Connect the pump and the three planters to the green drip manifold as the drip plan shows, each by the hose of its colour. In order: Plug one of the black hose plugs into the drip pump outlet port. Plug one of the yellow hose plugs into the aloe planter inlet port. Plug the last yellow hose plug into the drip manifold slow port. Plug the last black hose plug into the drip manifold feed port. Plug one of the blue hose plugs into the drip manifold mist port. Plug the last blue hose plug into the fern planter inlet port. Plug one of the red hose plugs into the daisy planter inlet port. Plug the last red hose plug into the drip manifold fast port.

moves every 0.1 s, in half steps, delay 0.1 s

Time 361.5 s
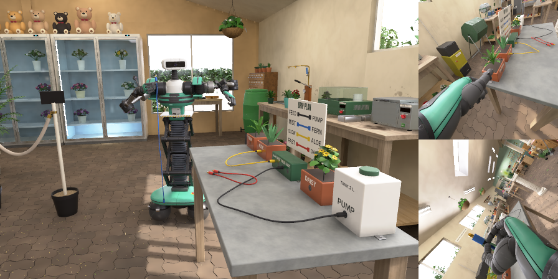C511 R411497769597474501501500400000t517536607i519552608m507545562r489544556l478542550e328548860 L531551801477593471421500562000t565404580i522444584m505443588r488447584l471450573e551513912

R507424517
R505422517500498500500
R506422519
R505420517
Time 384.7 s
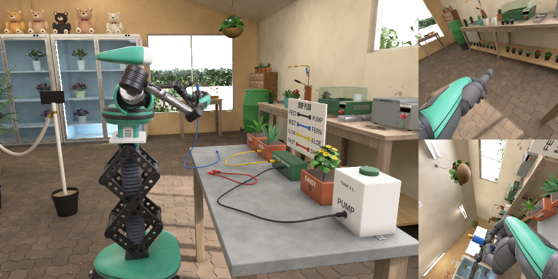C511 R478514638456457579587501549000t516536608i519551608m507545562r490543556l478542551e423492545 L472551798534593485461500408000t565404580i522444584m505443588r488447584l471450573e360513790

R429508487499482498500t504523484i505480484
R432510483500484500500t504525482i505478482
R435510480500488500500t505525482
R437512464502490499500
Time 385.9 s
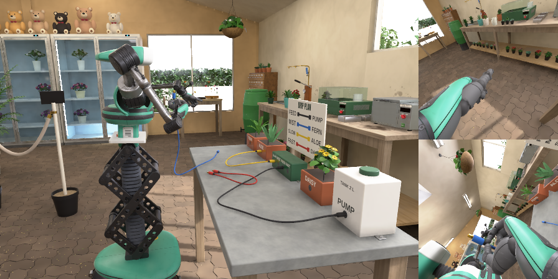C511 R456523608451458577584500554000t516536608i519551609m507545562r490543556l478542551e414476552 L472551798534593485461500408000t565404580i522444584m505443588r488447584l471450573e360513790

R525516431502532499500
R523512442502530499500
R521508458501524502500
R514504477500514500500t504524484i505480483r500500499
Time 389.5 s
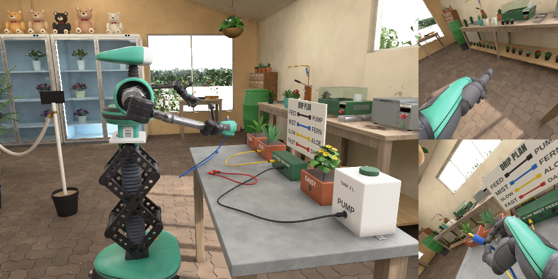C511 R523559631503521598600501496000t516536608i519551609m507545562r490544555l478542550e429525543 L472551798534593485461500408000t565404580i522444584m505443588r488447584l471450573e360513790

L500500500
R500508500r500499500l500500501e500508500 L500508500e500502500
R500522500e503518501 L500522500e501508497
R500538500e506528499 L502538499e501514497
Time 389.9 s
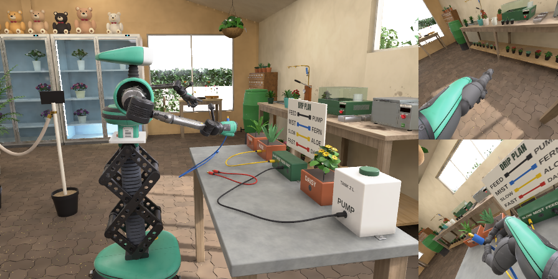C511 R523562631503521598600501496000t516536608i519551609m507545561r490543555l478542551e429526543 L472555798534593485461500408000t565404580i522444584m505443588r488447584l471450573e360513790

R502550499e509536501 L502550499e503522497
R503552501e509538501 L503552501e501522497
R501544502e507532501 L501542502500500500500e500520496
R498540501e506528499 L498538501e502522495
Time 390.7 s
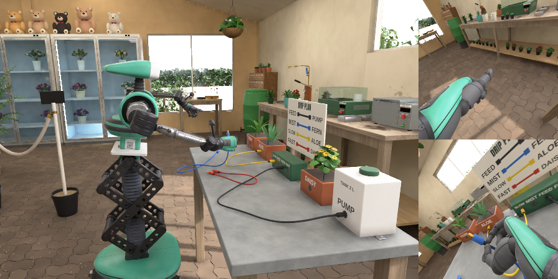C511 R523582631503521598600501496000t516536608i519551609m507545561r490543555l477542551e432539543 L472574798534593485461499408000t565404580i522444584m505443588r488447584l471450573e360523788

R500538500e512520502 L498538501e501524493
R498532501e510516502 L498532501e501520491
R498534501e510516502 L498534501e502518488
R500532500e511514504 L500534500e501520487
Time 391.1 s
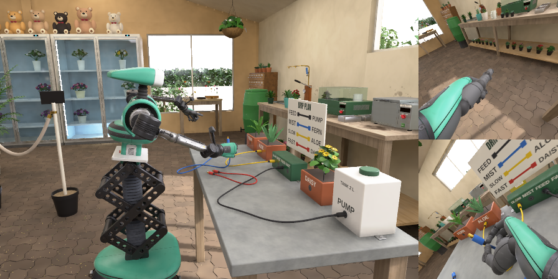C511 R523589631503521598600501496000t516536608i519551609m507545561r490543555l477542551e434543544 L472581798534593485461499408000t565404580i522444584m505443588r488447584l471450573e360528786

R500522500e509504505 L500520500e498516486
R498506501501498497500e503496503 Le495502489
R497496499e500494500 L497496499
hold
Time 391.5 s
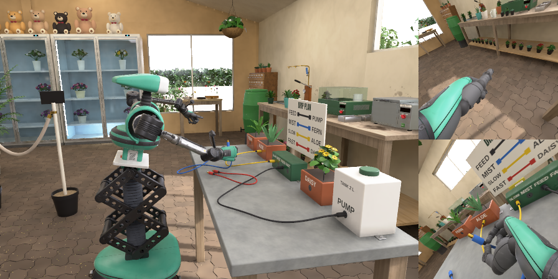C511 R523591631503521598600500497000t516536608i519551609m507545561r490543555l477542551e436543544 L472583798534593485461500408000t565404580i522444584m505443588r488447584l471450573e360529784

R497502499
L500504500500500500500
hold
hold
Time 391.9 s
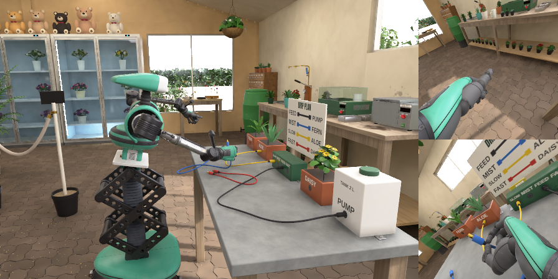C511 R523591631503521598600500497000t516536608i519551609m507545561r490543555l477542551e436543544 L472584798534593485461500408000t565404580i522444584m505443588r488447584l471450573e360529784

R504502498496504502500
R508504499493506503500
R514506496487510506500
R518508497483514507500
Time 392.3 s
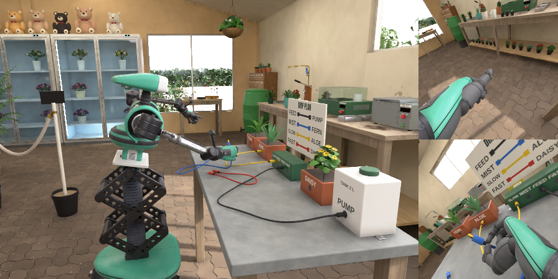C511 R525592631506526596600502493000t516536608i519551609m507545561r490543555l477542551e435543544 L472584798534593485461500408000t565404580i522444584m505443588r488447584l471450573e360529784

R521508493482516508500
R520508491482516508500
R515506489486514508500e489530494
R510506493490510507500e487538495 Le501502502
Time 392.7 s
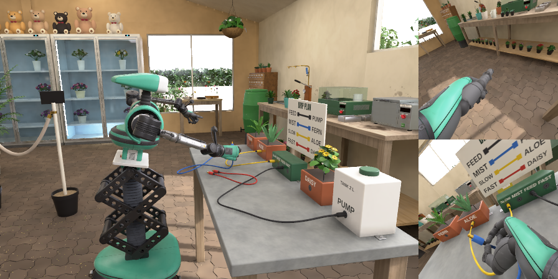C511 R529594629514539591598507482000t516536608i519551609m507545561r490543555l477542551e434545544 L472584798534593485461500408000t565404580i522444584m505443588r488447584l471450573e360529784

R507504497493508505500e493532494
R508500499493508503500
R511502495491510504500
R514504492488512507500
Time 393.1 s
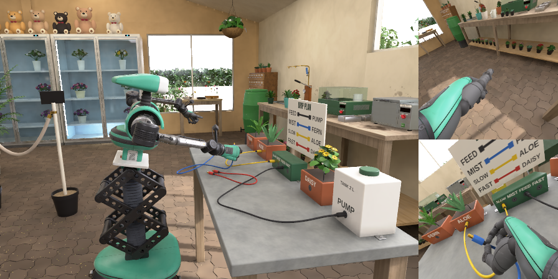C511 R531595628518545588597509475000t516536608i519551609m507545561r490543555l477542551e433550543 L472584798534593485461500408000t565404580i522444584m505443588r488447584l471450573e360529784

R515506489485516511500
R517504488485518511500
R517504488486520513500
R514506487486520513500
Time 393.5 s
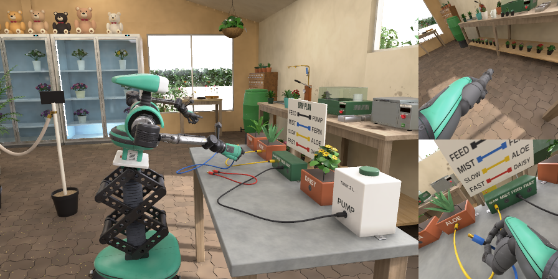C511 R534597626524554581592513464000t516536608i519551609m507545561r490543555l477542551e435551543 L472584798534593485461500408000t565404580i522444584m505443588r488447584l471450573e360529784

R514506487486520513500
R514504487486520513500
R512504486487520514500
R509504485488520514500m500500501r500500501l501500500
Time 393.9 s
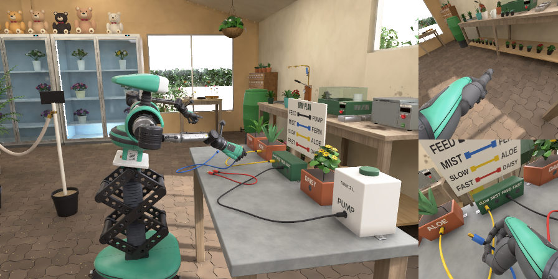C511 R537598622529566570584518448000t516536608i519551609m507545561r490543555l478542551e438554544 L472584798534593485461500408000t565404580i522444584m505443588r488447584l471450573e360529784

R510504483488522514500
R509502481488524514500
R508502479489524515500t503515491i503487490
R508502477489524515500i503487491
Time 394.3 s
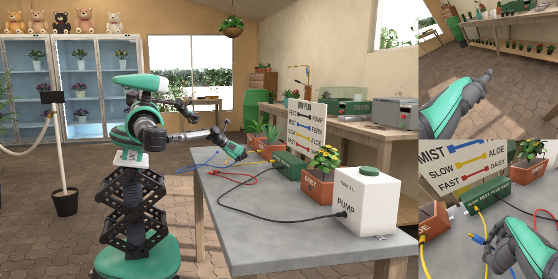C511 R539599618533574559572521434000t516536608i519551609m507545562r490543556l478542551e442556546 L472584798534593485461500408000t565404580i522444584m505443588r488447584l471450573e360529784

R509502476489524515500t503516490i503486489e527508512
R509504476490524517500t504518489i504484488
R509502475492524517500t503518489
R507504475492524517500t503514492i503488491r500500499
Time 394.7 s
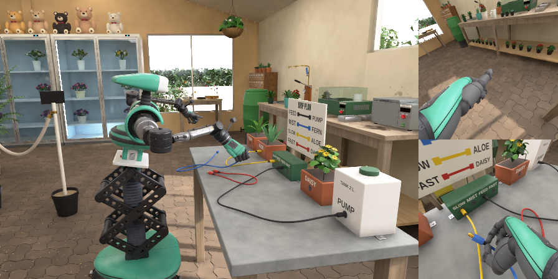C511 R540600613533581549559524423000t516536608i519551609m507545562r490543556l478542551e448558549 L472584798534593485461500408000t565404580i522444584m505443588r488447584l471450573e360529784

R509500475492526517500
R509502475494526518500t503515491i503487491
R510504474494524518500t503514492i503488492
R510504474496522515500
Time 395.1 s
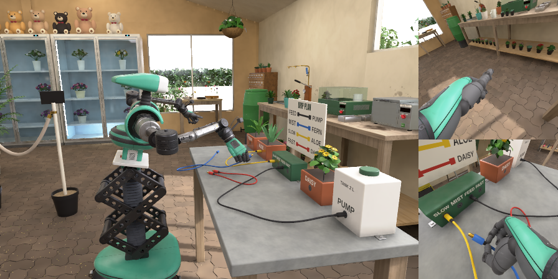C511 R542601606530587539539526412000t516536608i519551609m507545562r490543555l478542551e454561552 L472584798534593485461500408000t565404580i522444584m505443588r488447584l471450573e360529784

R511506476496522515500r499500500
R512506477496522515500
R513506479495520513500e528500520
R518508481497518512500e526498519
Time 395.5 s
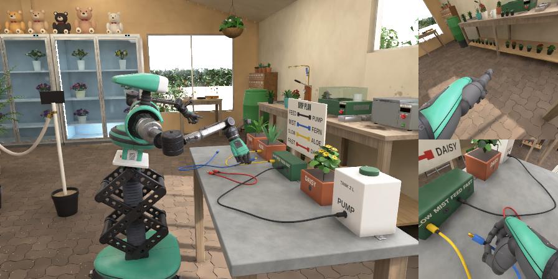C511 R545602601526591532522526406000t516536608i519551609m507545562r489543555l478542551e459562556 L472584798534593485461500408000t565404580i522444584m505443588r488447584l471450573e360529784

R530512485498518510500
R548520490498516510500
R557524495498514510500
R553520497499510507500t503515491i503487490
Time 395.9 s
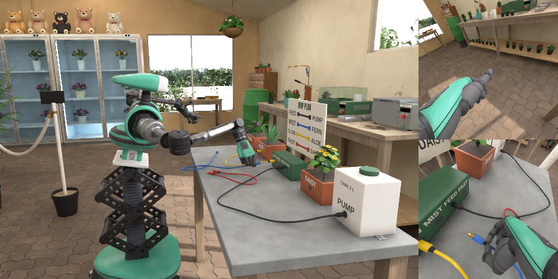C511 R554606599523593528510527404000t516536608i519551609m507545562r489543555l478542551e467564564 L472584798534593485461500408000t565404580i522444584m505443588r488447584l471450573e360529784

R537514499497506503500t503517489i503485488
Rt504519488i504483487
hold
R499498498t503515491i503487490m500500499r500501500
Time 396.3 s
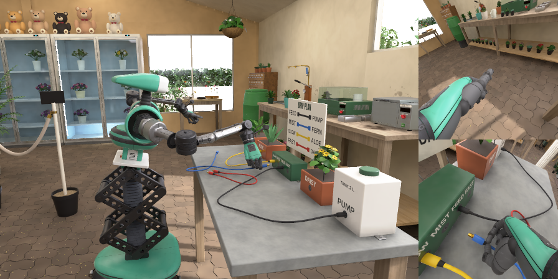C511 R557607599522594527508525404000t516536608i519551609m507545562r489543555l478542551e471565568 L472584798534593485461500408000t565404580i522444584m505443588r488447584l471450573e360529784

Rt503514492i503488491
Rm499500500
hold
R505498502
R518498506502498499500
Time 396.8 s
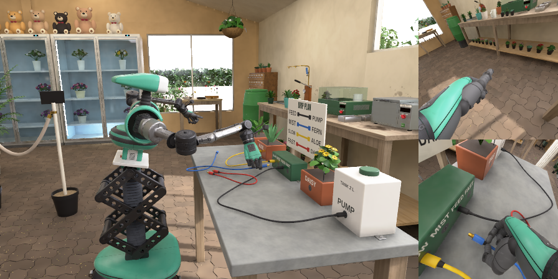C511 R558607599523594527508525404000t516536608i519551609m506545562r490544555l478542551e471565568 L472584798534593485461500408000t565404580i522444584m505443588r488447584l471450573e360529784

R533498510502496499500
R540498513501494497500
R538498512499494498500
R530500509499496498500
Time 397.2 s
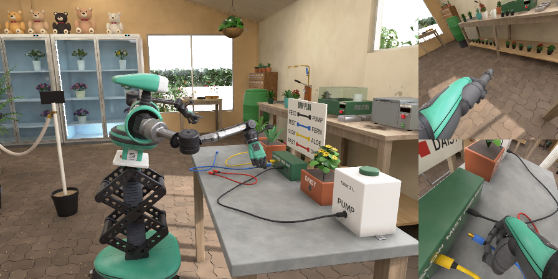C511 R565607601522593528512526404000t516536608i519551609m506545562r490544555l478542551e475565574 L472584798534593485461500408000t565404580i522444584m505443588r488447584l471450573e360529784

R519498505
R507498501500498500500
hold
hold
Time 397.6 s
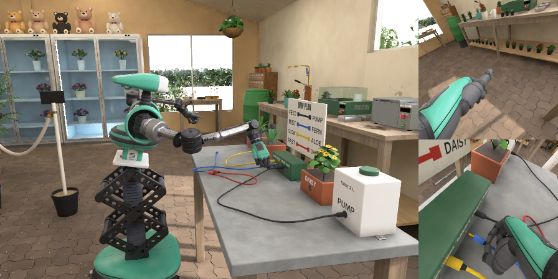C511 R568607602522593529513526404000t516536608i519551609m506545562r490544555l478542551e477565576 L472584798534593485461500408000t565404580i522444584m505443588r488447584l471450573e360529784

R500500500
hold
R501502502
R503502501
R504502500
R507500501
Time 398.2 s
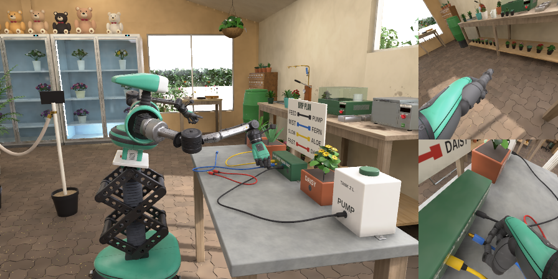C511 R568608602522593529513526404000t516536608i519551609m506545562r490544555l478542551e477565576 L472584798534593485461500408000t565404580i522444584m505443588r488447584l471450573e360529784

R510498502
R510498502
R509500501
R510500502
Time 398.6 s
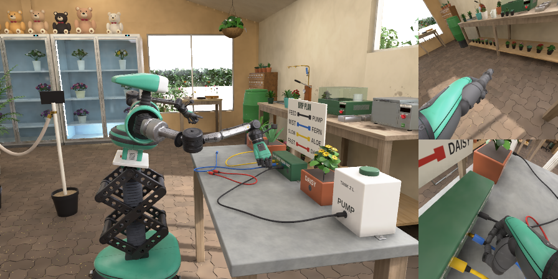C511 R571608603522593529513526404000t516536608i519551609m506545562r490544555l478542551e478565578 L472584798534593485461500408000t565404580i522444584m505443588r488447584l471450573e360529784

R507496501
R506492499t503516490i503486490
R506488498t504518489i504484488
R506488499t504521487i504482486
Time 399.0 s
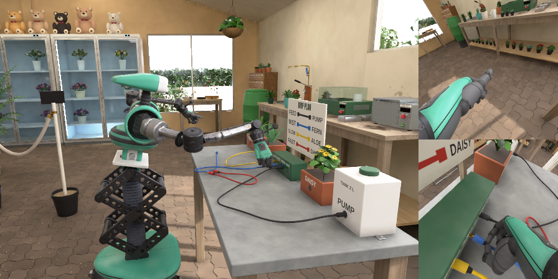C511 R571607602522593528513526404000t516536608i519551609m506545562r490544555l478542551e479564579 L472584798534593485461500408000t565404580i522444584m505443588r488447584l471450573e360529784

R508490503t505523485i505481484
R511494506t505524483i505479482
R514496507t505525481i506478480
R516496506
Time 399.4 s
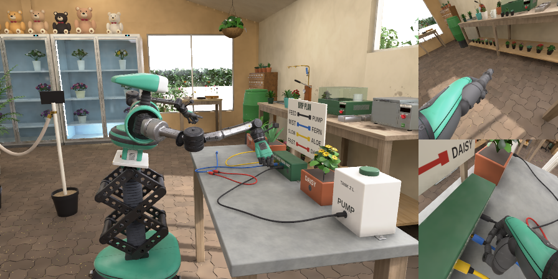C511 R572606603521594528513526404000t516536608i519551609m506545562r490544555l478542551e480564581 L471583798534593485461500408000t565404580i522444584m505443588r488447584l471450573e360529784

R518496507
R520496507
R523498508
R523498508
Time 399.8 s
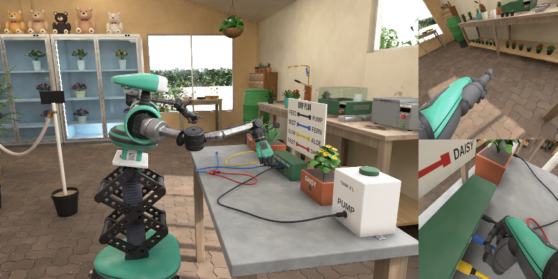C511 R574606603521594528513526404000t515537608i519552609m506545562r490544555l478542551e481564583 L471583798534593485461500408000t565404580i522444584m505443588r488447584l471450573e360529784

hold
hold
hold
hold
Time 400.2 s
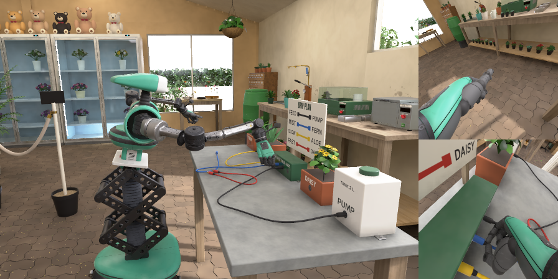C511 R574606603521594528513526404000t515537608i519552609m506545562r490544555l478542551e481564583 L471583798534593485461500408000t565404580i522444584m505443588r488447584l471450573e360529784

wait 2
R509498505t506523484i505480482m500500501r500499501l500500501
R502500499502500499500t504512491i502491491m500498503r500498504l500500502e498492490
R502500499t503498498i500507497m500499506r500498507l502497505
R503498501t502490500i498514499m500499510l501497507
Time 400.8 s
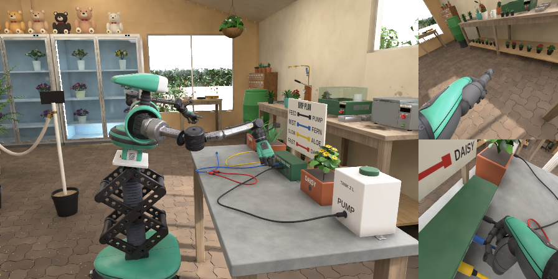C511 R574606603522593529513527404000t515537606i520554607m506544565r490541560l478541553e481563581 L472584798534593485461500408000t565404580i522444584m505443588r488447584l471450573e360529784

Rt502489501i497514500m500500509
R497496499i498509501r500500502l500500504
R484478498t500498500i499502500r500500502
R470456500500498500500r500500502
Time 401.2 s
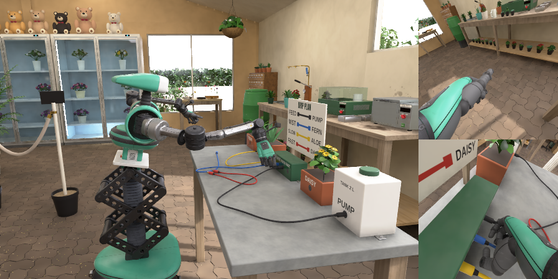C511 R574605603522593529513527404014t517527607i517567607m506544574r490541564l478539559e480562580 L472584798534593485461500408000t565404580i522444584m505443588r488447584l471450573e360529784

R451436512497486497500i500499500
R436432529494474496500r500499501
R429446552493466494500
R429468572493462494500r500499501
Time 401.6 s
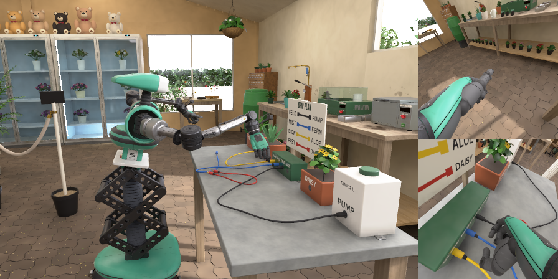C511 R563593607521594529525523406013t517527607i517567608m506544574r490541565l479539560e475560571 L472584798534593485461500408000t565404580i522444584m505443588r488447584l471450573e360529784

R430488586495460493500
R435500593495460493500e490500487
R437504597497462493500
R437504597497462493500
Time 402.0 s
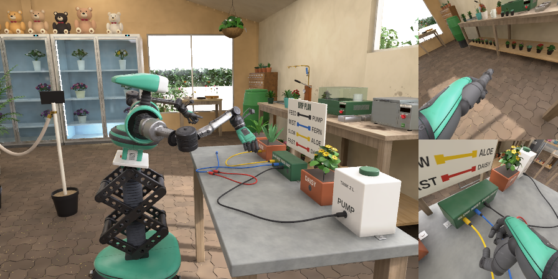C511 R549591624518594530551517415013t517527607i517567608m506544574r490540566l479539560e472561568 L472584798534593485461500408000t565404580i522444584m505443588r488447584l471450573e360529784

R437506597497460493500
R438506594496460491500
R440506593498462490500e510506513
R440504593501462491500e512504517
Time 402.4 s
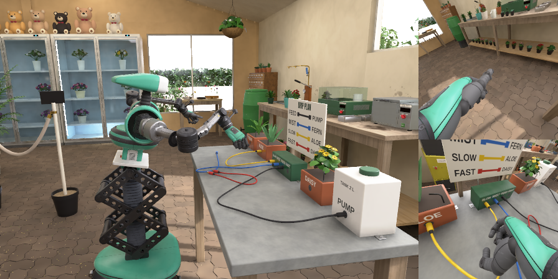C511 R535592646515593532575510435013t517527607i517567608m506544574r490540566l479539560e474563571 L472584798534593485461500408000t565404580i522444584m505443588r488447584l471450573e360529784

R438504594501462491500e514508522
R437504592501462491500e516510528
R438508594501462491500e518512532
R440510593502462490500e519514533
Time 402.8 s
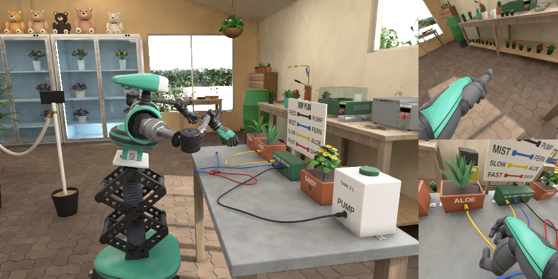C511 R523593663512593536589506454013t517527607i517567608m506544574r490540566l479539560e477565576 L472584798534593485461500408000t565404580i522444584m505443588r488447584l471450573e360529784

R441516591502462490500e517516534
R441526586503462492500e515522535
R447532579503466492500e510524533
R457538566503470492500e507522525
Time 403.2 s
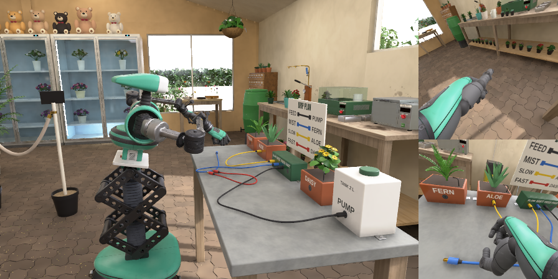C511 R510599684507591540598500483013t517527607i517567608m506544574r490540566l479539560e481569584 L472584798534593485461500408000t565404580i522444584m505443588r488447584l471450573e360529784

R469534548504480494500
R478530531504488498500
R489516515
hold
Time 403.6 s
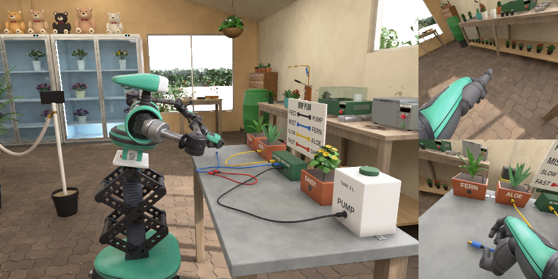C511 R505604692505590542600497493013t517527607i517567608m506544574r490540566l479539560e481572587 L472584798534593485461500408000t565404580i522444584m505443588r488447584l471450573e360529784

R500500500
hold
R500502500
R504518498500498500500
R508534499
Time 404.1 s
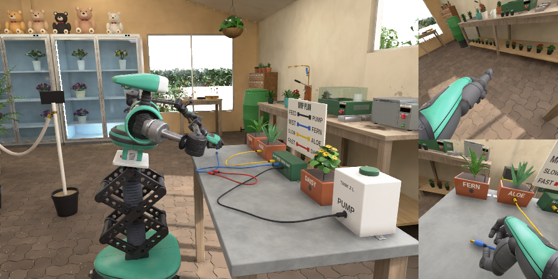C511 R505606692505590543600497494013t517527607i517567608m506544574r490540566l479539560e481573587 L472584798534593485461500408000t565404580i522444584m505443588r488447584l471450573e360529784

R508540499500498500500
R506536499499498498500
R502528499
R500520500
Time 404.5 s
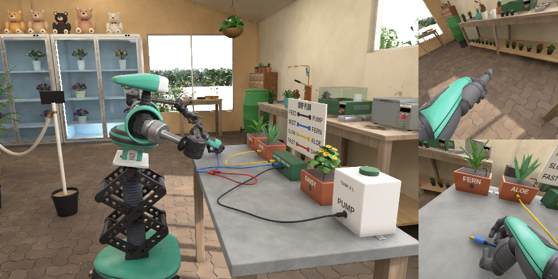C511 R506613692505590542600497495013t517527607i517567608m506544574r490540566l479539560e479576586 L472584798534593485461500408000t565404580i522444584m505443588r488447584l471450573e360529784

R500512500
hold
hold
Rt500503500i500497500
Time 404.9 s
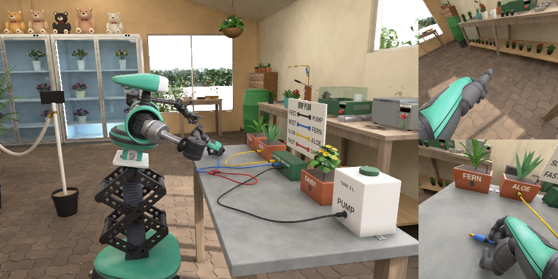C511 R506615692505590542600497495013t517527607i517567608m506544574r490540566l479539560e479577586 L472584798534593485461500408000t565404580i522444584m505443588r488447584l471450573e360529784

Rt500505500i500495500
hold
Ri500495500
Ri500495500
Rt500502500i500495500
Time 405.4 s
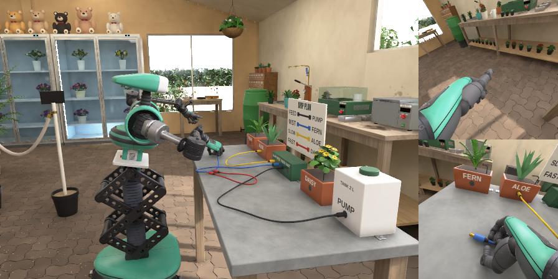C511 R506615692505590542600497495005t517532607i518560608m506544574r490540566l479539560e479577586 L472584798534593485461500408000t565404580i522444584m505443588r488447584l471450573e360529784

Rt501502500i501495500
Rt501503500i501495500
Rt500503500i501495500
Rt500503500i501495500
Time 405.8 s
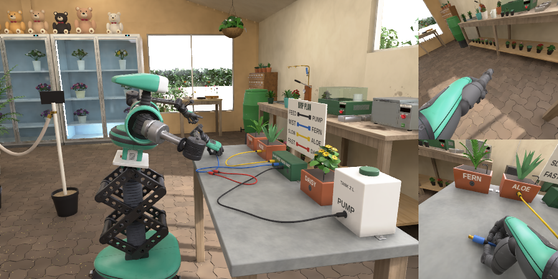C511 R506615692505590542600497495000t518535607i519555609m506544574r490540566l479539560e479577586 L472584798534593485461500408000t565404580i522444584m505443588r488447584l471450573e360529784

Rt500503497i500495497l500500499
Rt501513492i502487491m500500497r500500498l500500497
Rt502521486i504481485r500500497l501500497
Rt503522485i505480484m500500497r500500497
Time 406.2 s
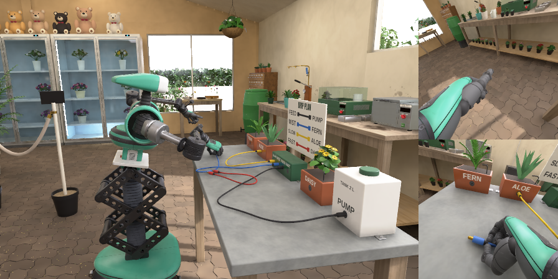C511 R506615692505590542600497495000t518536606i519553608m506544573r490540565l478539558e479577586 L472584798534593485461500408000t565404580i522444584m505443588r488447584l471450573e360529784

Rt503521487i504481486m500500497r500500497l501501498
Rt502516490i503484489m500500497r500500497l501500498
R500496500t501512494i502488493m500500497r500500497l500500498
R499486498t501511495i502489494m500500497r500500497l500500498
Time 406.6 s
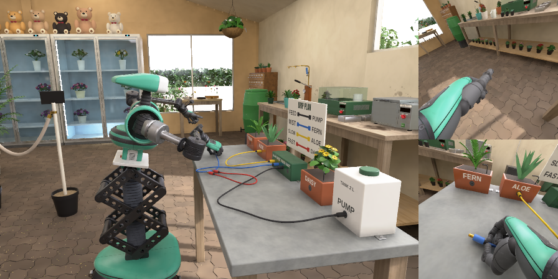C511 R506615692505590542600497495000t518536606i519553608m506544569r490540561l479540555e479577586 L472584798534593485461500408000t565404580i522444584m505443588r488447584l471450573e360529784

R499472494t501511494m500500497l500500498
R500456489i502489493m500500497r500501497l500501498e505474491
R499444487
R500442489t501512494m500501498l500501498
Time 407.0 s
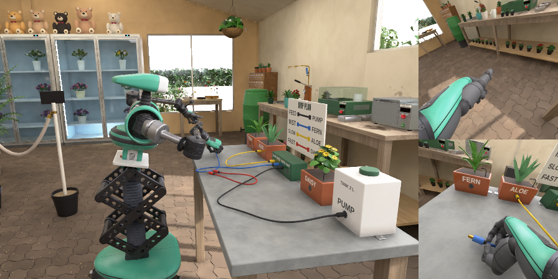C511 R506608690505590542600497495000t518536607i519553608m506544565r490540558l478540553e480572585 L472584798534593485461500408000t565404580i522444584m505443588r488447584l471450573e360529784

R501454491
R499472494m500501498r500501499l500501499
hold
hold
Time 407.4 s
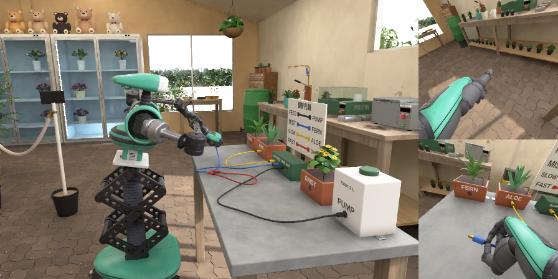C511 R506600688505590542600497495000t518536607i519553608m506545562r490541556l478542551e480570584 L472584798534593485461500408000t565404580i522444584m505443588r488447584l471450573e360529784

Rr500502499
hold
hold
R498500501
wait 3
B502504499
B506514496
